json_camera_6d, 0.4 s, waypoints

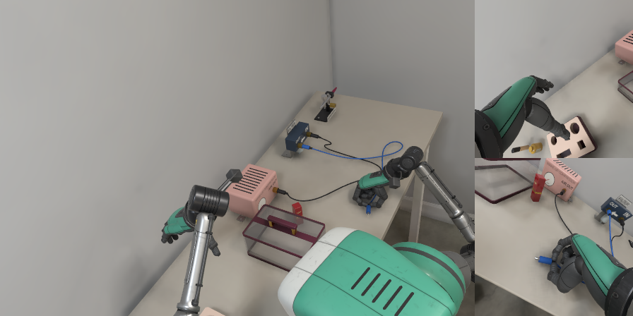R 407 153 1397, 8 85 52, -86 -20 47, 0, tips 17 36 105, 21 52 107, 7 44 70, -10 40 62, -21 40 56. L -94 193 1031, 17 76 62, 79 27 -55, 96, tips 15 12 123, 21 -106 124, 4 -106 125, -13 -107 122, -28 -104 102. Base. Camera 1053, -17 -76 -62
{"right": {"position": [0.407, 0.153, 1.397], "rotation": [-0.505, 0.483, -0.715, -0.859, -0.202, 0.470], "gripper": 0.000, "thumb": [0.017, 0.036, 0.105], "index": [0.021, 0.052, 0.107], "middle": [0.007, 0.044, 0.070], "ring": [-0.010, 0.040, 0.062], "little": [-0.021, 0.040, 0.056]}, "left": {"position": [-0.094, 0.193, 1.031], "rotation": [0.586, -0.589, 0.557, 0.792, 0.268, -0.549], "gripper": 0.096, "thumb": [0.015, 0.012, 0.123], "index": [0.021, -0.106, 0.124], "middle": [0.004, -0.106, 0.125], "ring": [-0.013, -0.107, 0.122], "little": [-0.028, -0.104, 0.102]}, "base": [0.000, 0.000, 0.000]}

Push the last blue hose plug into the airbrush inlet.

{"right": {"position": [0.406, 0.144, 1.391], "rotation": [-0.520, 0.479, -0.707, -0.850, -0.212, 0.481], "gripper": 0.000, "thumb": [0.019, 0.046, 0.100], "index": [0.021, 0.043, 0.102], "middle": [0.007, 0.044, 0.065], "ring": [-0.010, 0.041, 0.058], "little": [-0.021, 0.040, 0.053]}, "left": {"position": [-0.095, 0.193, 1.031], "rotation": [0.586, -0.589, 0.557, 0.792, 0.269, -0.548], "gripper": 0.096, "thumb": [0.015, 0.012, 0.123], "index": [0.021, -0.106, 0.124], "middle": [0.004, -0.106, 0.125], "ring": [-0.013, -0.107, 0.122], "little": [-0.028, -0.104, 0.102]}, "base": [0.000, 0.000, 0.000]}
